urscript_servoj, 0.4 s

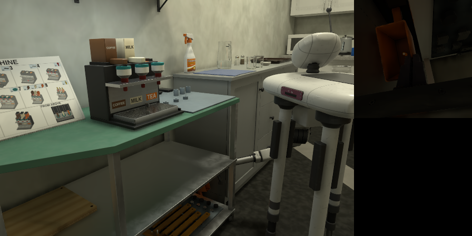R joints 25 54 -108 97 18 -52 55, 700 347 185, 49 42 -76, -65 76 -1, 2. Torso joints 185. Base. Camera -873 785 1103, 95 -16 -27, -17 -98 -3
servoj([0.4323, 0.9383, -1.8907, 1.6847, 0.3209, -0.9029, 0.9582])
rq_move(250)
set_torso([0.185])
set_base([0.000, 0.000, 0.0000])

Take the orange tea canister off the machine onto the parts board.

servoj([0.4760, 0.9611, -1.9184, 1.7311, 0.3797, -0.9104, 0.9263])
rq_move(255)
set_base([0.000, 0.000, -0.0005])
